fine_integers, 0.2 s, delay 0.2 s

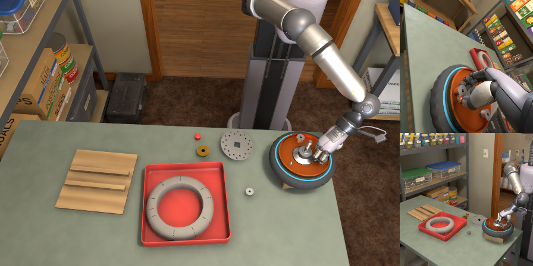R 588 49 121, 0 0 -100, 55 -83 0, 17, tips 9 25 103, 21 54 106, 5 55 104, -8 36 47. Base. Camera 1128 -301 984, -58 -3 -81, -5 100 0
58826,4902,12089,30078,9049,77,1678,865,2506,10337,2074,5418,10552,503,5471,10447,-828,3601,4708,0,0,0

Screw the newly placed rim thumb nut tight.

58831,4880,12187,30098,9024,58,2599,918,2009,10342,2078,5886,10569,503,5931,10470,-827,3556,4860,6,-9,0
